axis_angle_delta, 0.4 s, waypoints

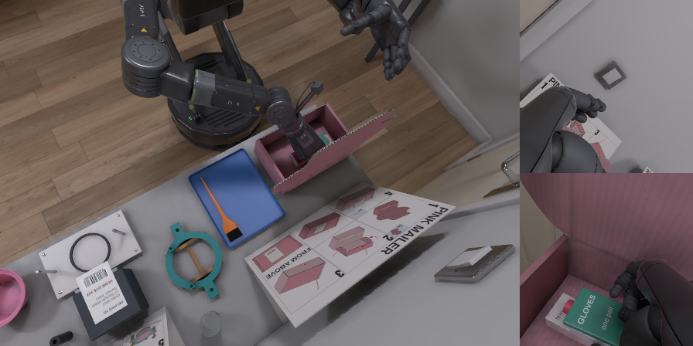R 645 13 50, -5 42 -91, 100 10 -1, 37, tips 15 11 113, 15 83 114, 6 44 74, -10 39 65, -22 40 58. L 606 52 403, 34 -94 6, -94 -34 0, 96, tips 15 12 123, 21 -106 124, 4 -106 125, -13 -107 122, -28 -104 102. Base. Camera 822 -371 851, -22 23 -95, 50 86 9

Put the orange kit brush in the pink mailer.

right position: -0.6 -2.1 5.5; rotation: -0.08 0.04 -1.00 3.3; gripper: 3.7; thumb: 0.0 0.0 0.0; index: 0.1 -0.1 -0.1; middle: 0.0 0.0 0.0; ring: 0.0 0.1 0.2; little: 0.1 -0.1 0.2
left position: 0.0 0.0 0.0
base: 0.0 0.0 0.0
